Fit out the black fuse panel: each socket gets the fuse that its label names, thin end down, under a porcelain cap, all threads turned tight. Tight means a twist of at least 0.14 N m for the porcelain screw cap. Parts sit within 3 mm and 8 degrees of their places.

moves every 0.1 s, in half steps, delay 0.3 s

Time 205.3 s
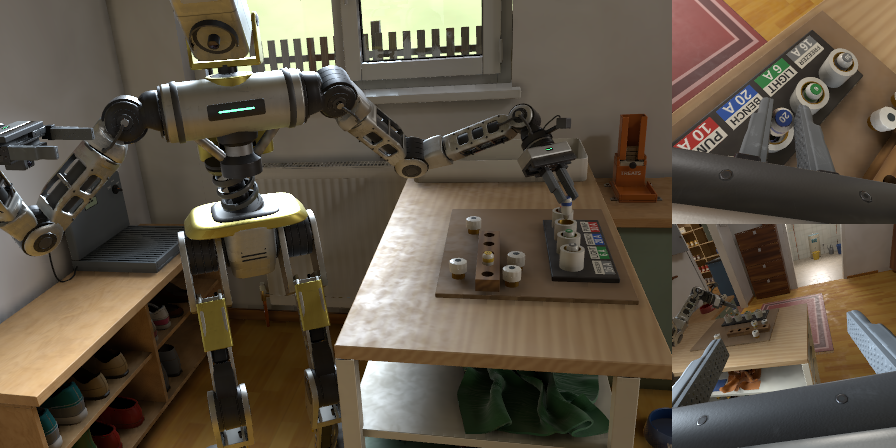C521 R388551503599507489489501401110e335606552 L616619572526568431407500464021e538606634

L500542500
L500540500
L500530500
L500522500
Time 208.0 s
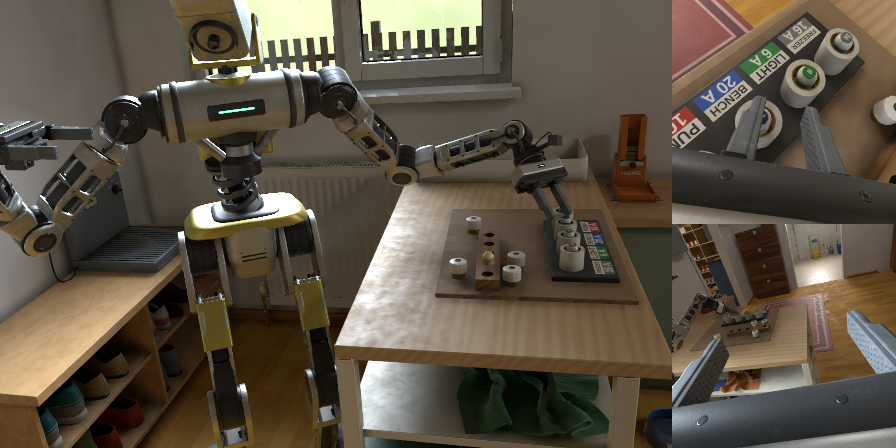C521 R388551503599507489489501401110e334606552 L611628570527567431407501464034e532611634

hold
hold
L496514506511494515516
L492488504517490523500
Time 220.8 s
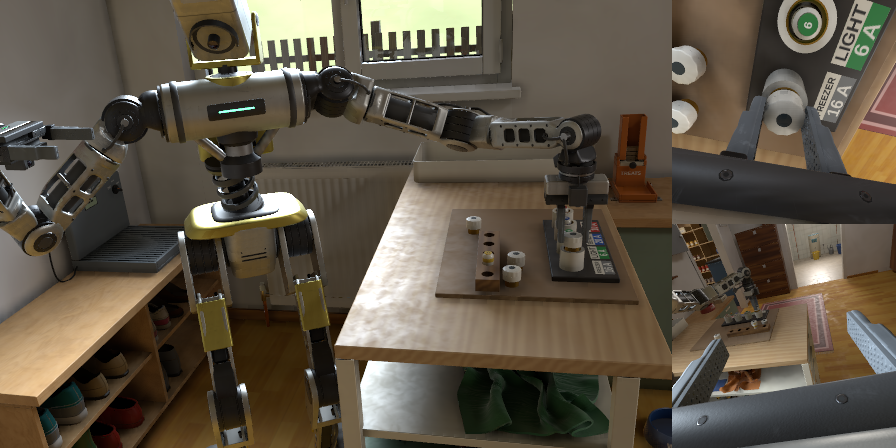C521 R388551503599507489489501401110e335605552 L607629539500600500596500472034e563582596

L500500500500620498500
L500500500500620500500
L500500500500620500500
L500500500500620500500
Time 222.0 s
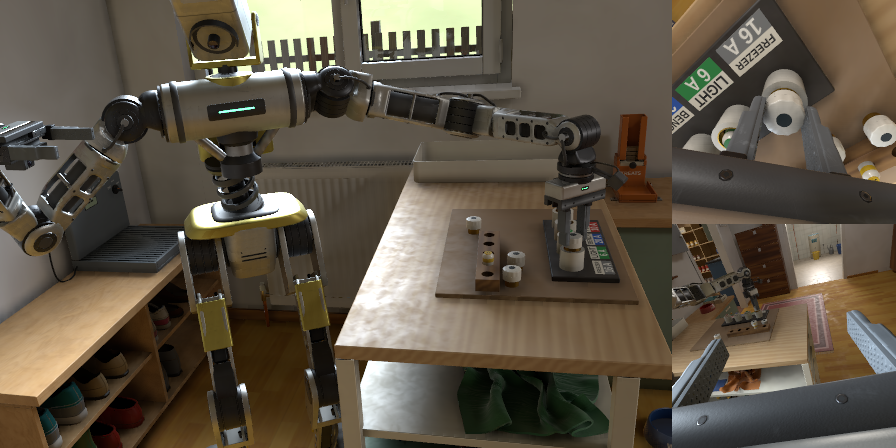C521 R388551503599507489489501401110e335606552 L607629539500600500402500478034e565575598

L500500500500620500500
L500500500500620500500
L500500500500620500500
L500500500500620500500
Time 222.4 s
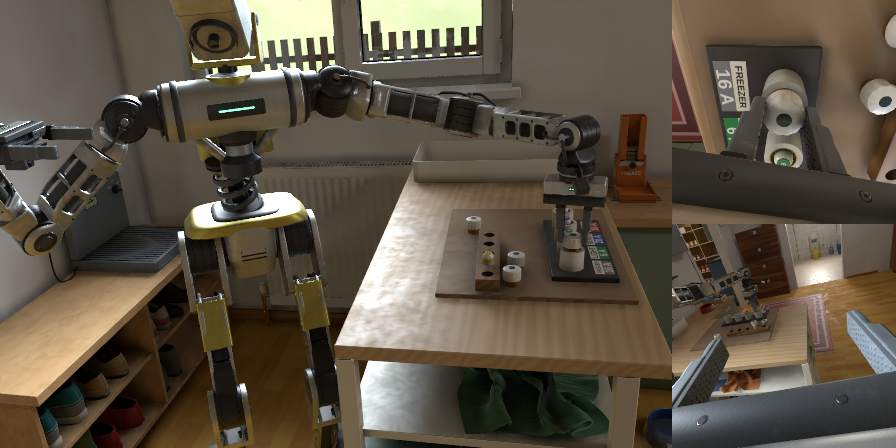C521 R388551503599507489489501401110e335605552 L607629539500600500422500563034e565575598

L500500500500620500500
L500500500500620500500
L500500500500594500500
L500498500500546500500
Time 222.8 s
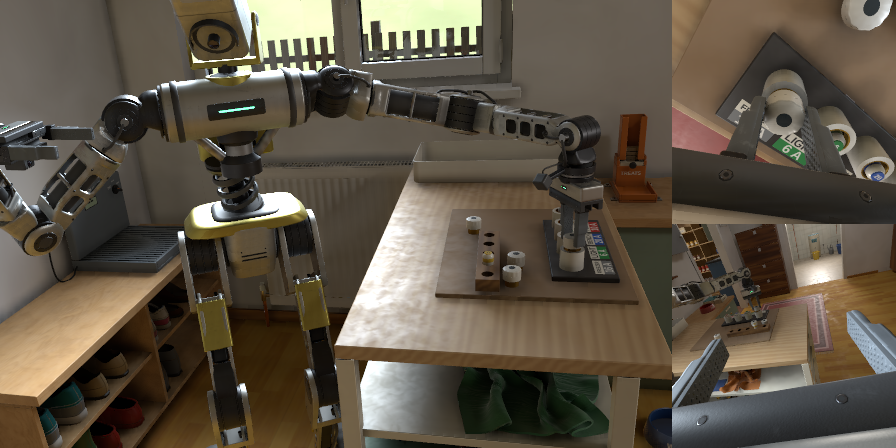C521 R388551503599507489489501401110e335605552 L607629539500600500500500600034e566573598

hold
L500498500500502500500
hold
hold
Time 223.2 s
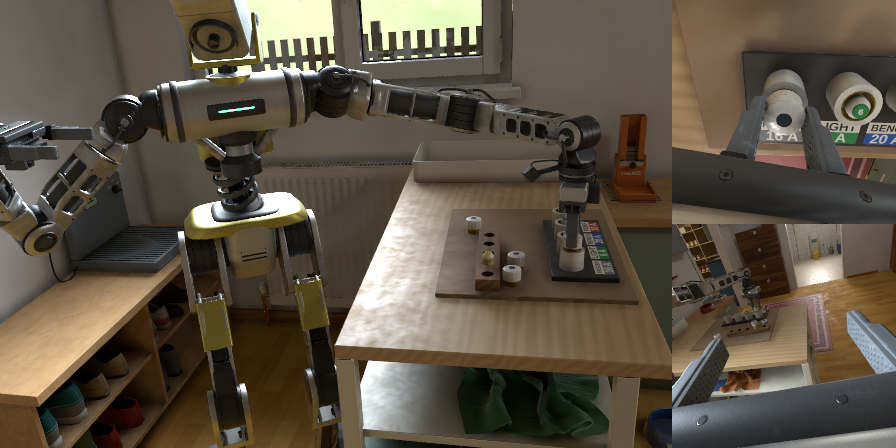C521 R388551503599507489489501401110e335605552 L607630539500600500542500591034e566573598

hold
hold
hold
L500496500
hold
hold
L500496500500500500513
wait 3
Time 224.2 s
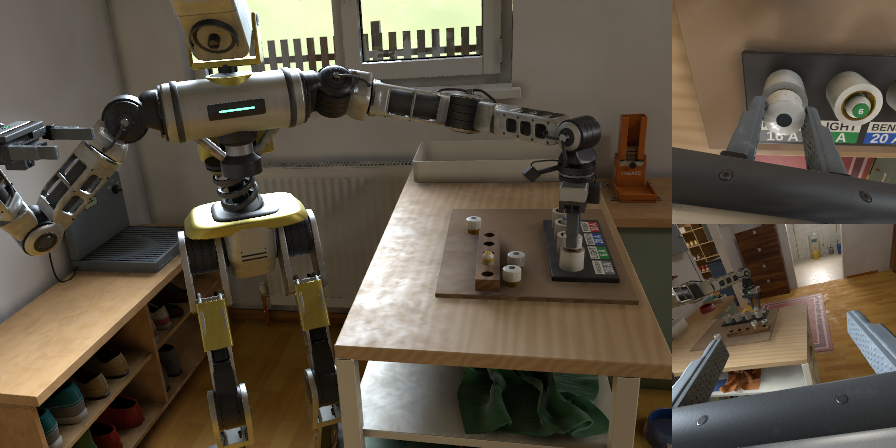C521 R388551503599507489489501401110e335605552 L607630539500600500542500591034e566573598

L500502500500472500500
L498502500500426500500
L498502500500394500500
L500500500502382500500
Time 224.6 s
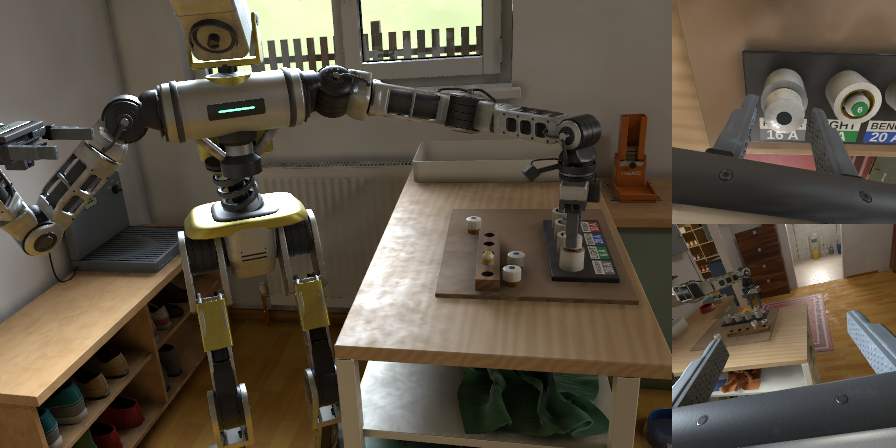C521 R388551503599507489489501401110e335605552 L607629539500600500540500592047e566573598

L500500500500380500500
L500500500500380500500
L500500502500380500500e498512498
L500500500500380500500
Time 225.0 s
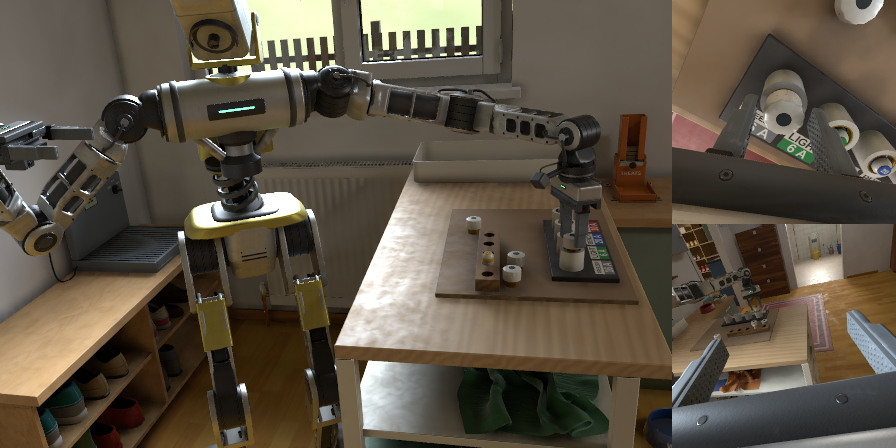C521 R388551503599507489489501401110e335605552 L607629539500600500464500593047e566574598

L500500500500380500500
L500500500500380500500
L500500500500380500500
L500500500500380500500
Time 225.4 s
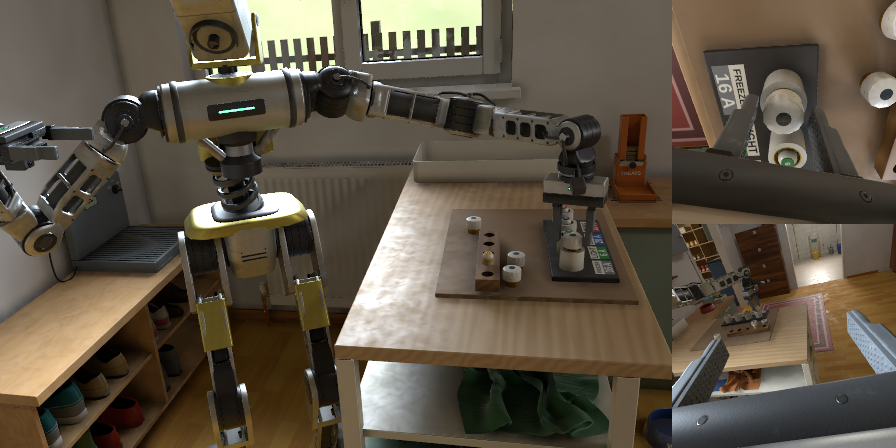C521 R388551503599507489489501401110e335606552 L607629539500600500405500530047e565575598

L500500500500380500500
L500500500500380500500
L500500500500380500500
L500500500500380500500
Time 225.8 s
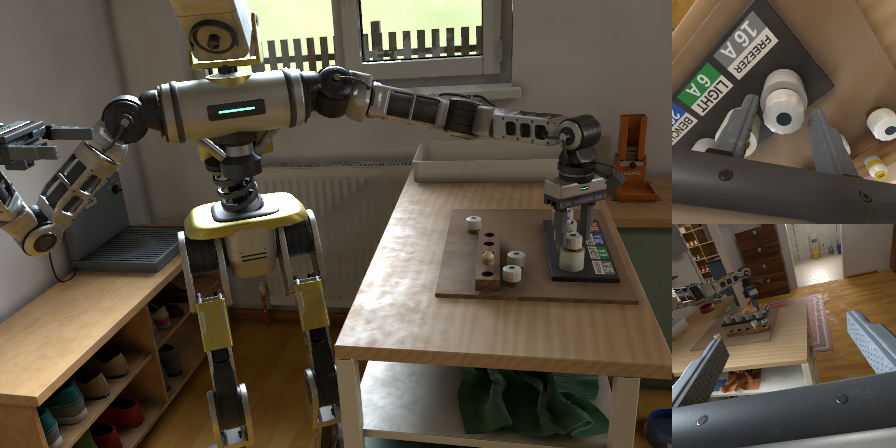C521 R388551503599507489489501401110e335606552 L607629539500600500417500444047e565576598

L500500500502380500500e496514492
L500500500502380500500
L500502500500380500500
L500500500500380500500
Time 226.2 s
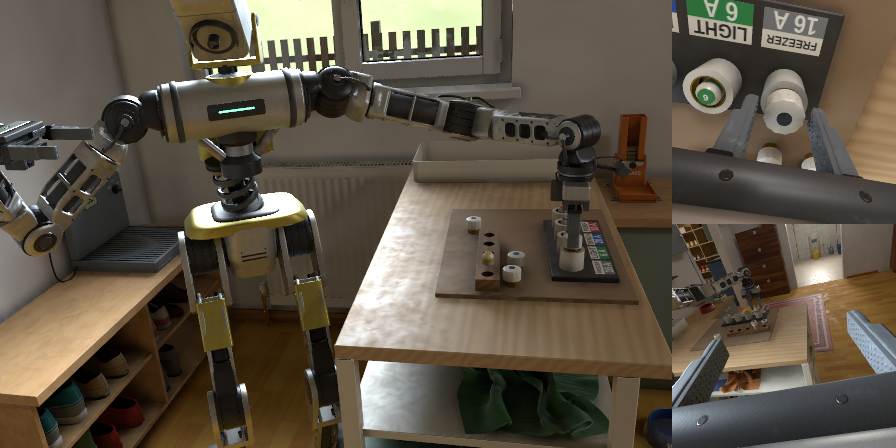C521 R388551503599507489489501401110e335606552 L607629539500600500492500400047e564578597

L500500500500380500500
L500500500500380500500
L500500500500406500500
L500500500500454500500
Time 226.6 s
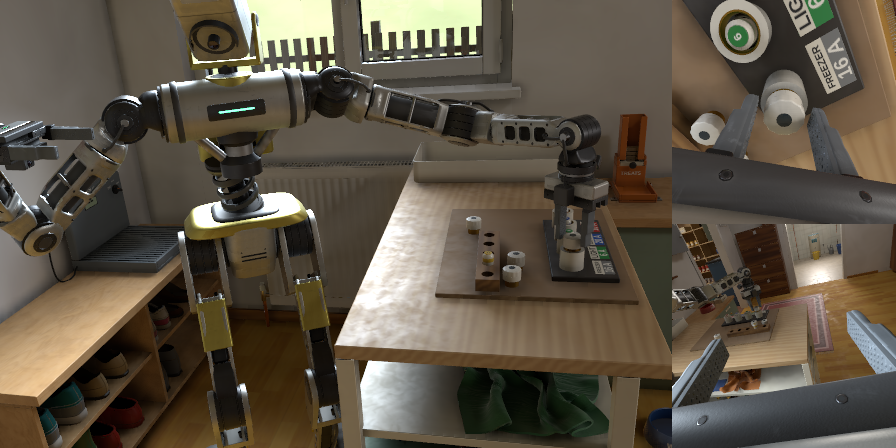C521 R388551503599507489489501401110e334606552 L607629539500600500573500432047e564580597

hold
hold
L500500500500500500478
hold
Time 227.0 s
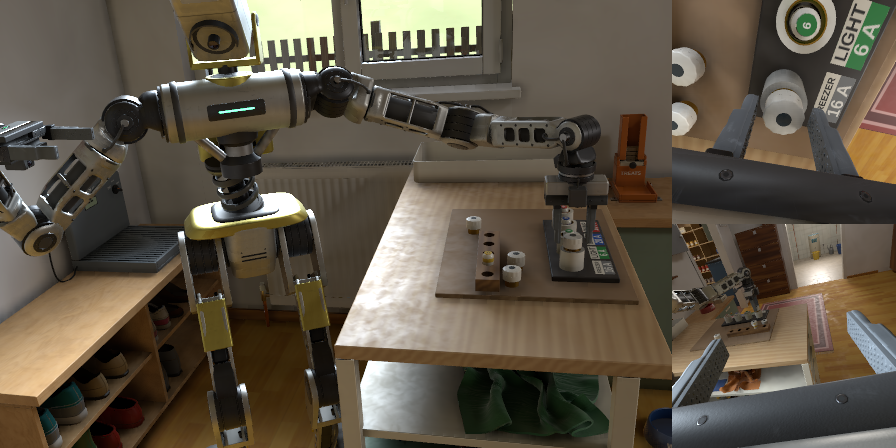C521 R388551503599507489489501401110e334606552 L607629539500600500598500479047e563581596

hold
hold
L500498500500510500500
L500500500500550500500
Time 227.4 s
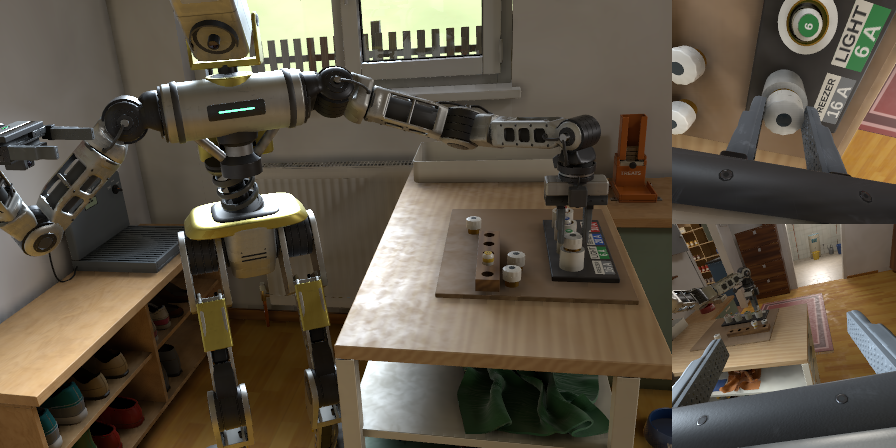C521 R388551503599507489489501401110e334606552 L607629539500600500598500479034e563581596

L500500500500594500500e500498500
L500500500500616500500
L500500500500620500500
L500500500500620500500
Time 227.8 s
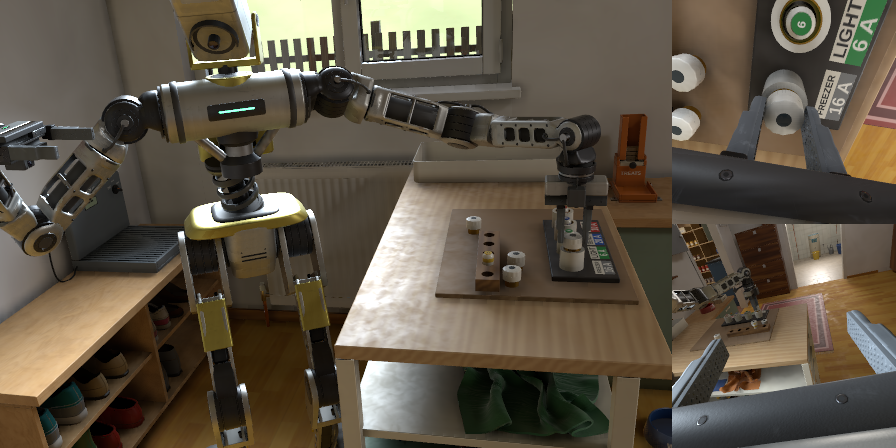C521 R388551503599507489489501401110e335605552 L607629539500600500589500455034e564580596

L500500500500620500500
L500500500500620500500
L500500500500620500500
L500500500500620500500
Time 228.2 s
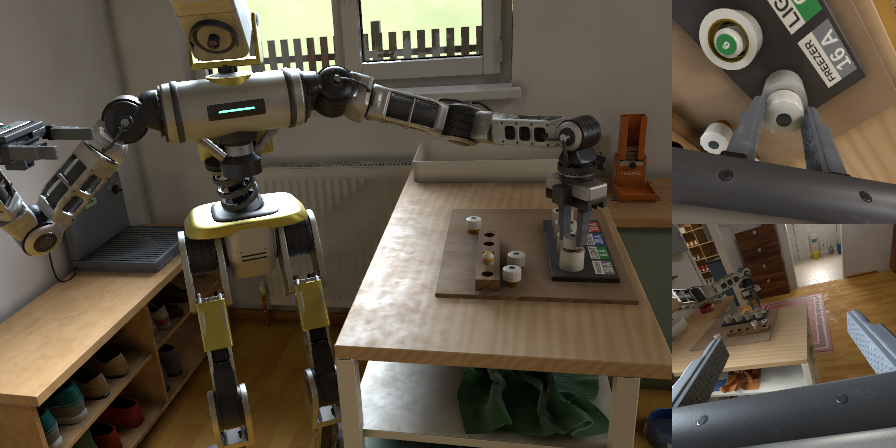C521 R388551503599507489489501401110e335605552 L607629539500600500521500402034e564578597

L500498500500620500500
L500498500500620500500
L500498500500620500500
L500498500500620500500
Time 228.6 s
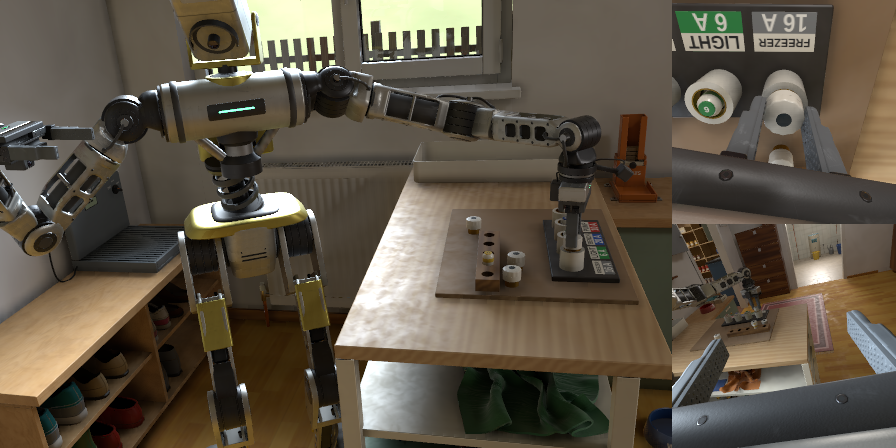C521 R388551503599507489489501401110e335606552 L607630539500600500437500422034e565576598

L500498500500620500500
L500498500500620500500
L500498500500620500500e500502500
L500498500500620500500
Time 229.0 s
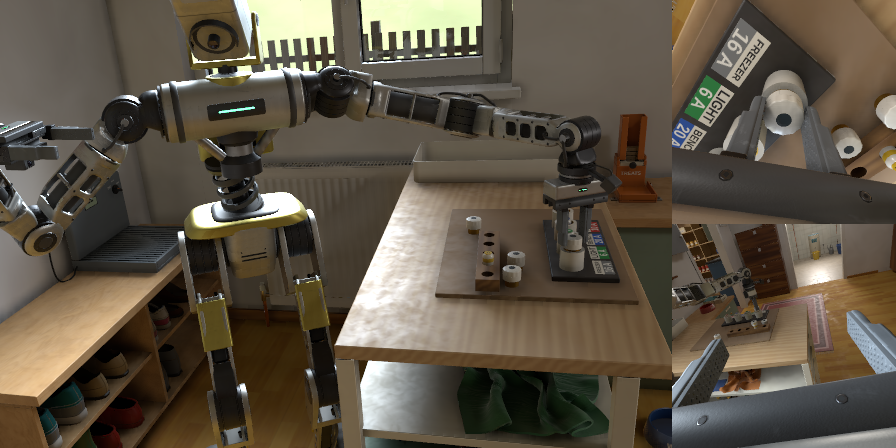C521 R388551503599507489489501401110e335605552 L607630539500600500400500501034e565575598

L500498500500620500500
L500498500500620500500
L500498500500620500500
L500498500500620500500
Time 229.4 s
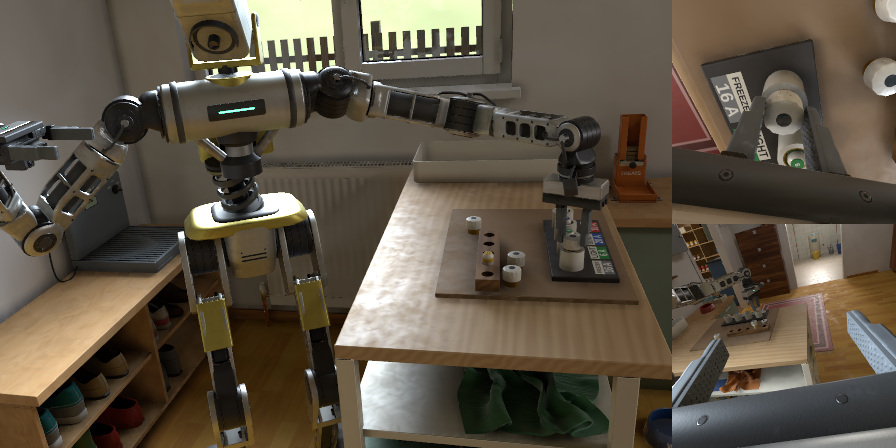C521 R388551503599507489489501401110e334606552 L607630539500600500430500571034e565575598

L500498500500612500500
L500498500500572500500
hold
L500498500500504500500
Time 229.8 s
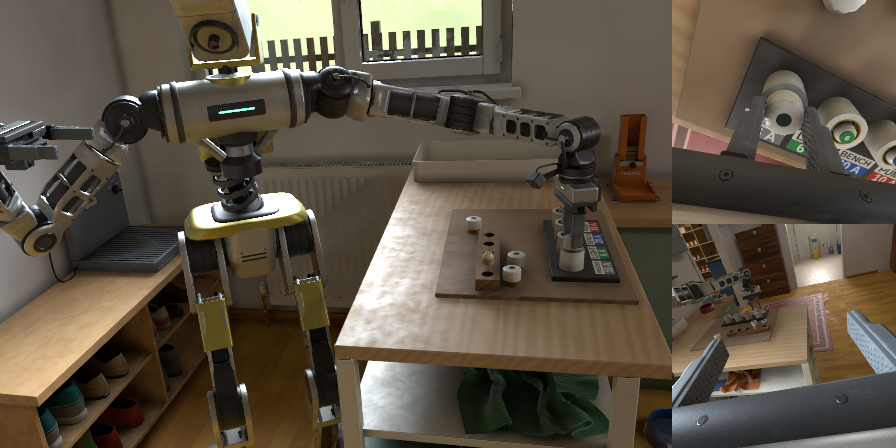C521 R388551503599507489489501401110e334606552 L607630539500600500511500599034e566574598

hold
L500498500500500500513
hold
hold
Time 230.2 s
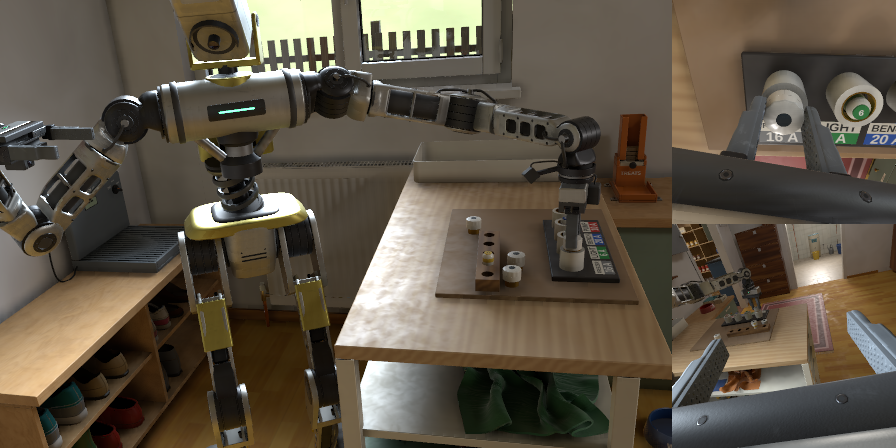C521 R388551503599507489489501401110e334606552 L607630539500600500542500591034e566573599

hold
L500500500500492500500
L500500500500454500500
L500500500500414500500
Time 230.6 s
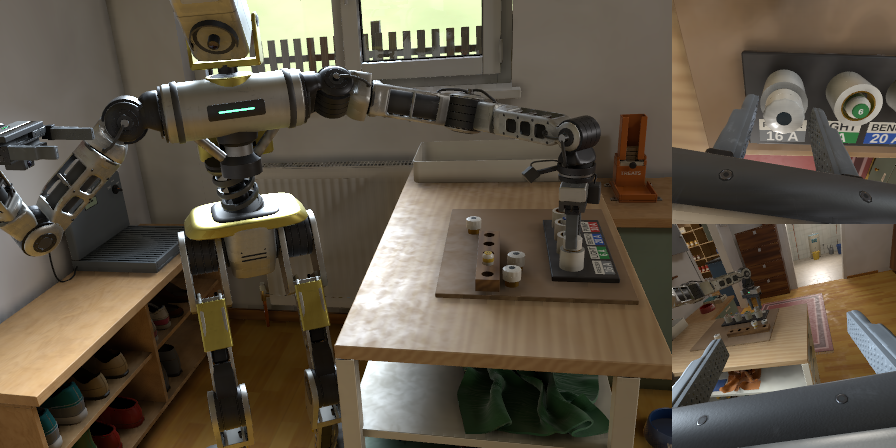C521 R388551503599507489489501401110e334606552 L607630539500600500542500591047e566573599

L500502500500396500500
L500502500500392500500
L500500500500390500500
L500500500500390500500
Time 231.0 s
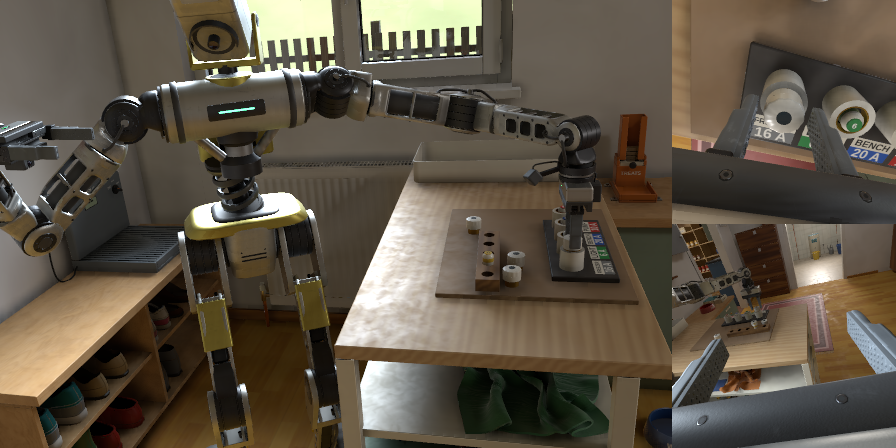C521 R388551503599507489489501401110e334606552 L607629539500600500510500599047e566573598

L500500500500390500500
L500500500500390500500
L500500500500390500500e496510498
L500500500500390500500
